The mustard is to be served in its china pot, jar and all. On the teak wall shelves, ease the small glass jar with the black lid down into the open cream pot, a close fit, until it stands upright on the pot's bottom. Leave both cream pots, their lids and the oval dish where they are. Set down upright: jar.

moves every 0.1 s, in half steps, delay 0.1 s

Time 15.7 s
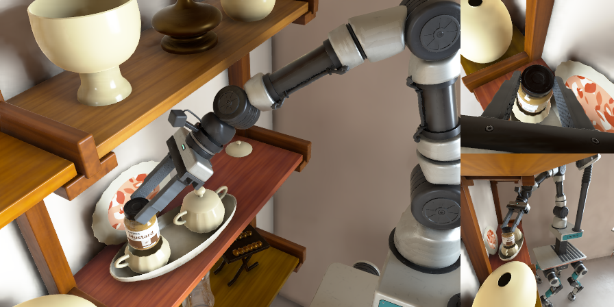C537 R444658417427564476469500595054e576577433

hold
hold
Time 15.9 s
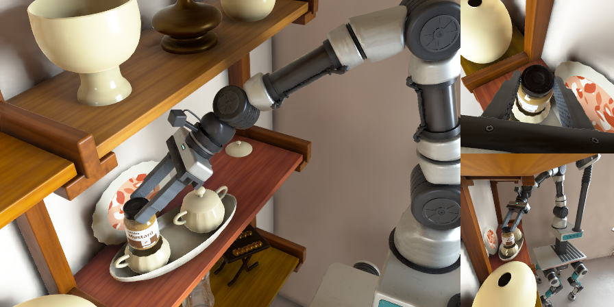C537 R444658417427564476469499595054e576577433

R502502498
R502508498
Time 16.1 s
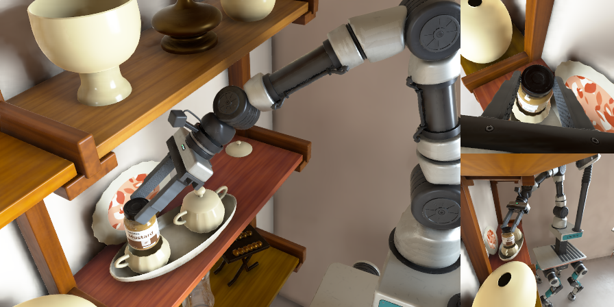C537 R444658417427564476469499595054e576577433

R502516498
R502522500
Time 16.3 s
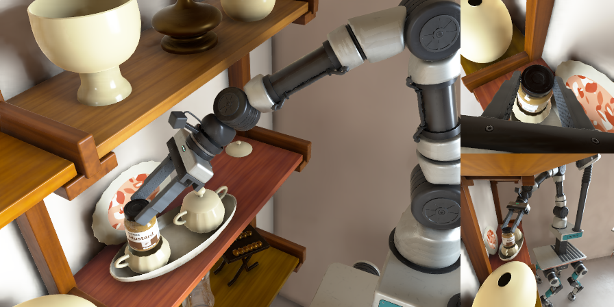C537 R444659417427564476469499595054e576577433

R500530500
R500534500
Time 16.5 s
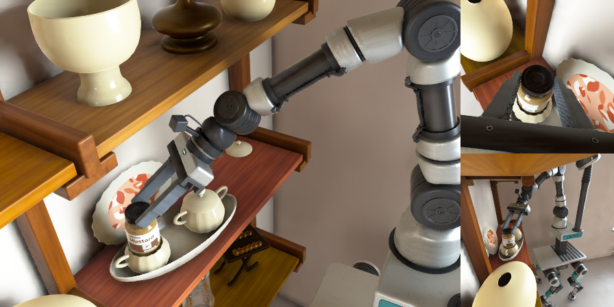C537 R444661416427564476469499595054e575577433

R500538500
R502536500
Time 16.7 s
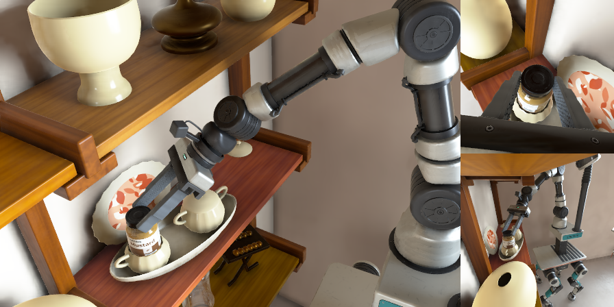C537 R444663417427564476469499595054e574577434

R502538502
R502536500
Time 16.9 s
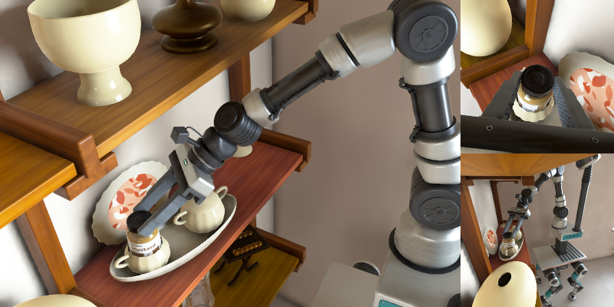C537 R444667416427564476469499595054e573578435

R500530500
R502526500
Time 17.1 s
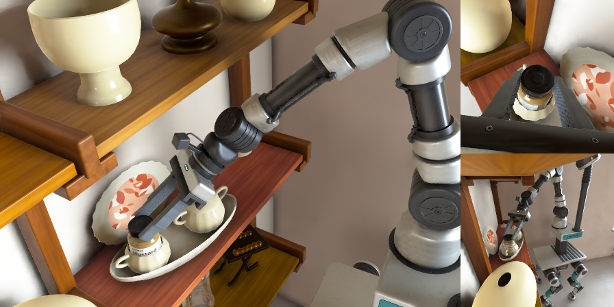C537 R444671416427564476469499595054e571578436

R502520500
R502514502
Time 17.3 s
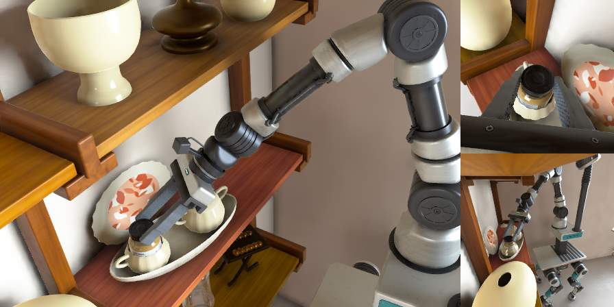C537 R444673416427564476469499595054e570579437

R500506500
hold
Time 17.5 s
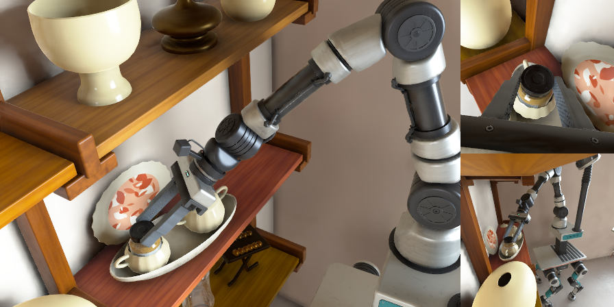C537 R444674416427564476469500595054e569579438

hold
hold
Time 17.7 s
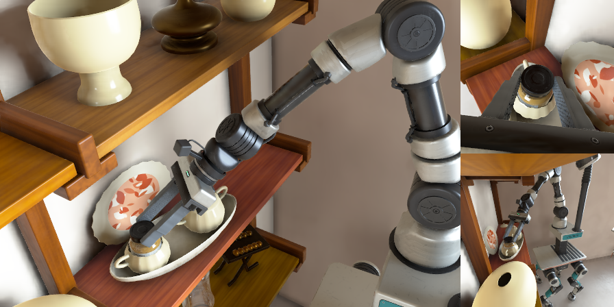C537 R444674416427564476469500595054e569579438

R500506500500500498524
hold
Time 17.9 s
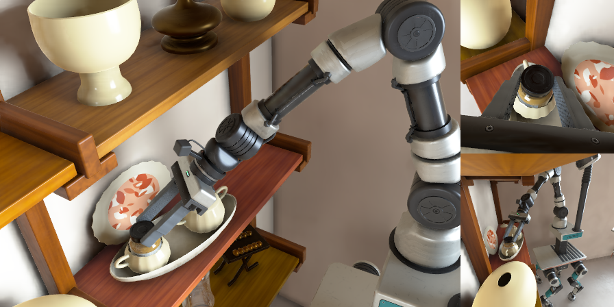C537 R444674416427564476469500595054e569579438

hold
hold
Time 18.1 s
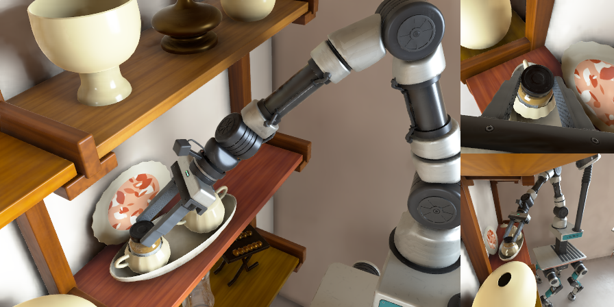C537 R444674417427564476469500595054e569579438

hold
hold
